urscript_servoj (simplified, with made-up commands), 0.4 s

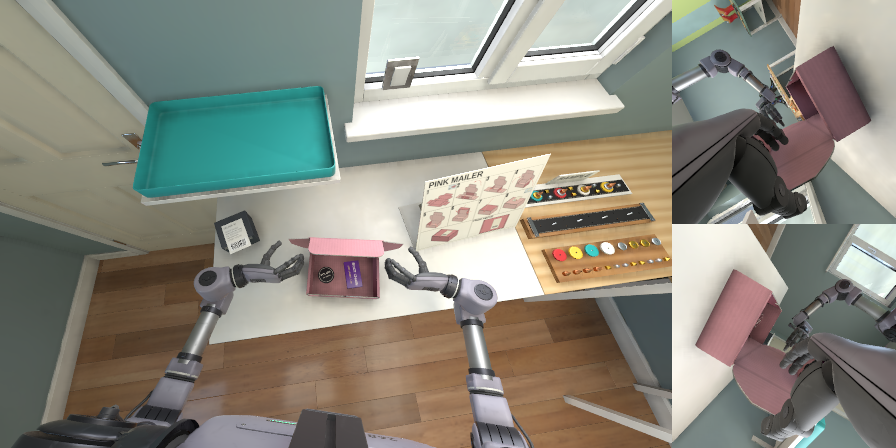R joints -13 21 85 -72 73 -12, 397 -168 949, 81 57 -16, -58 81 -2, 70, tips 15 5 125, 24 89 125, 5 89 125, -15 90 122, -37 89 109. L joints -22 20 93 -69 62 -13, 372 170 950, 88 -44 -16, 45 89 3, 70, tips 15 -4 124, 24 -89 126, 5 -89 125, -15 -90 122, -37 -89 109. Torso joints 637. Base. Head 7 69. Camera 215 7 1644, 36 4 -93, 12 -99 0
right: servoj([-0.2227, 0.3619, 1.4789, -1.2585, 1.2724, -0.2012])
right: rq_move(70)
right: set_thumb([0.015, 0.005, 0.125])
right: set_index([0.024, 0.089, 0.125])
right: set_middle([0.005, 0.089, 0.125])
right: set_ring([-0.015, 0.090, 0.122])
right: set_little([-0.037, 0.089, 0.109])
left: servoj([-0.3838, 0.3555, 1.6205, -1.2095, 1.0810, -0.2273])
left: rq_move(69)
left: set_thumb([0.015, -0.004, 0.124])
left: set_index([0.024, -0.089, 0.126])
left: set_middle([0.005, -0.089, 0.125])
left: set_ring([-0.015, -0.090, 0.122])
left: set_little([-0.037, -0.089, 0.109])
set_torso([0.637])
set_base([0.000, 0.000, 0.0000])
set_head([0.1210, 1.2011])

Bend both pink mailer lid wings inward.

right: servoj([-0.1985, 0.3458, 1.4674, -1.2829, 1.2741, -0.1872])
right: rq_move(71)
right: set_index([0.025, 0.090, 0.125])
right: set_little([-0.037, 0.090, 0.109])
left: servoj([-0.3588, 0.3395, 1.6051, -1.2306, 1.0872, -0.2157])
left: rq_move(70)
left: set_thumb([0.015, -0.005, 0.124])
left: set_index([0.025, -0.089, 0.126])
left: set_ring([-0.015, -0.089, 0.122])
left: set_little([-0.036, -0.089, 0.109])
set_base([0.000, 0.000, 0.0001])
